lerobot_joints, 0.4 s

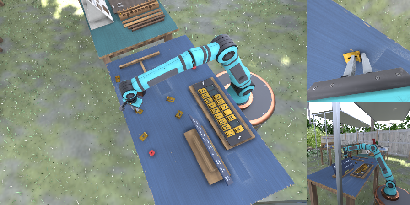R joints 17 25 76 0 79 135, 865 -249 871, 0 0 -100, 46 -89 0, 19. Base. Camera 1014 324 1918, -22 -44 -87, -80 60 -10
{"j1.pos": 17.2, "j2.pos": 24.8, "j3.pos": 76.2, "j4.pos": 0.2, "j5.pos": 78.6, "j6.pos": 135.3, "grip.pos": 17, "forward.pos": 0.0, "left.pos": 0.0, "turn_left.pos": 0.0}

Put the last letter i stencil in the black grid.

{"j1.pos": 17.2, "j2.pos": 24.8, "j3.pos": 75.8, "j4.pos": 0.3, "j5.pos": 79.2, "j6.pos": 135.3, "grip.pos": 0, "forward.pos": -0.1, "left.pos": 0.0, "turn_left.pos": 0.0}
